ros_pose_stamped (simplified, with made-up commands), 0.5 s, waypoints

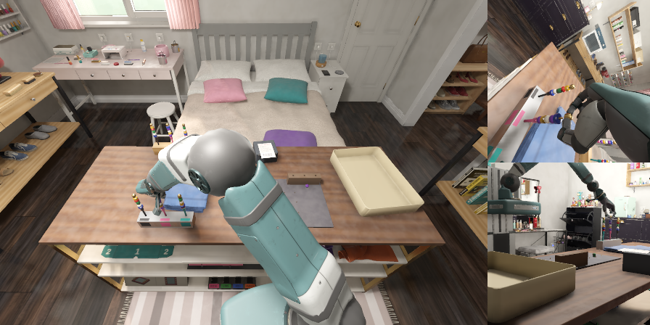R 511 420 1017, 32 -14 -94, 40 92 0, 2, tips 18 34 106, 19 58 108, 7 44 65. Base. Head -8 47. Camera -7 162 1680, 69 -10 -72, -14 -99 0
pose: {position: {x: 0.5105, y: 0.4200, z: 1.0167}, orientation: {x: 0.203, y: 0.963, z: -0.035, w: 0.172}}
gripper: {position: 0.0023}
thumb: {thumb_x: 0.0179, thumb_y: 0.0339, thumb_z: 0.1059}
index: {index_x: 0.0188, index_y: 0.0581, index_z: 0.1076}
middle: {middle_x: 0.0065, middle_y: 0.0444, middle_z: 0.0653}
base: {forward: 0.0000, left: 0.0000, turn_left: 0.000}
head: {pan: -0.140, tilt: 0.812}

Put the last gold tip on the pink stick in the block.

pose: {position: {x: 0.5113, y: 0.4195, z: 1.0111}, orientation: {x: 0.202, y: 0.964, z: -0.035, w: 0.171}}
gripper: {position: 0.0000}
thumb: {thumb_x: 0.0179, thumb_y: 0.0359, thumb_z: 0.1050}
index: {index_x: 0.0193, index_y: 0.0550, index_z: 0.1059}
middle: {middle_x: 0.0065, middle_y: 0.0443, middle_z: 0.0646}
